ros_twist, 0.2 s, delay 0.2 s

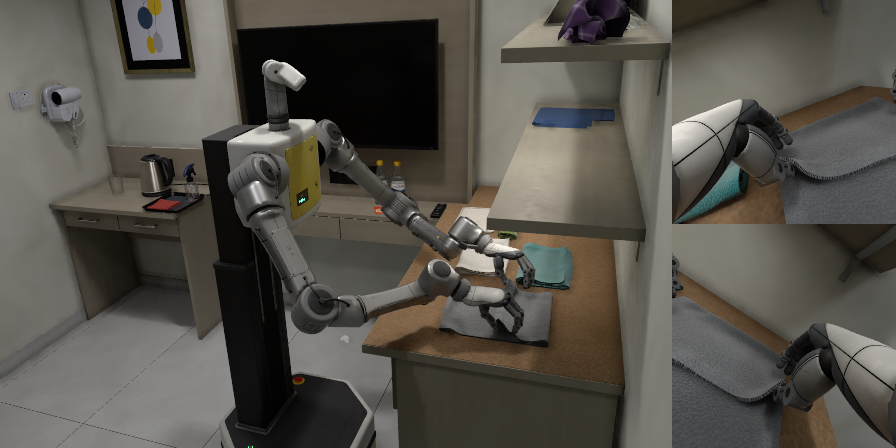R 745 -132 38, 41 9 -91, 91 3 41, 28, tips 15 28 134, 25 73 136, 7 71 135, -11 70 132. L 748 100 40, 38 -32 -87, -92 -3 -39, 29, tips 15 -28 134, 26 -72 136, 6 -75 137, -11 -76 133. Base. Camera 884 -1544 887, -37 86 -36, 93 37 -7

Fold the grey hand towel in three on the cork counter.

right_twist: {linear: {x: -0.008, y: 0.000, z: 0.002}, angular: {x: 0.00, y: 0.00, z: 0.00}}
right_gripper: {position: 0.036}
right_thumb: {thumb_x: 0.000, thumb_y: 0.000, thumb_z: 0.000}
right_index: {index_x: 0.000, index_y: 0.000, index_z: 0.000}
right_middle: {middle_x: 0.000, middle_y: 0.000, middle_z: 0.000}
right_ring: {ring_x: 0.000, ring_y: 0.000, ring_z: 0.000}
left_twist: {linear: {x: -0.010, y: 0.001, z: 0.002}, angular: {x: 0.02, y: 0.03, z: 0.00}}
left_gripper: {position: 0.036}
left_thumb: {thumb_x: 0.000, thumb_y: 0.000, thumb_z: 0.000}
left_index: {index_x: 0.000, index_y: 0.000, index_z: 0.000}
left_middle: {middle_x: 0.001, middle_y: 0.010, middle_z: 0.000}
left_ring: {ring_x: 0.000, ring_y: 0.002, ring_z: -0.005}
cmd_vel: {linear: {x: 0.000, y: 0.000}, angular: {z: 0.00}}
